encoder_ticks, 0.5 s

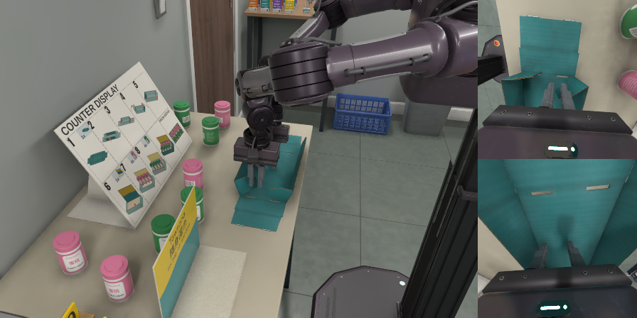R joints 67 29 -99 88 -50 -7 53, 453 -14 16, 1 38 -93, -100 2 0, 40. L joints 85 29 -114 93 -64 -6 63, 456 121 49, 1 0 -100, 100 -2 1, 13. Torso joints 841. Base. Camera 295 965 712, 20 -80 -57, -97 -24 0
2809,2381,924,3044,1483,1971,2653,40,3012,2376,756,3109,1321,1975,2761,13,841,0,0,2048

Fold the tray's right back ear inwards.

2797,2372,916,3031,1494,1970,2646,40,3020,2434,803,3204,1361,2002,2785,52,841,0,0,2048
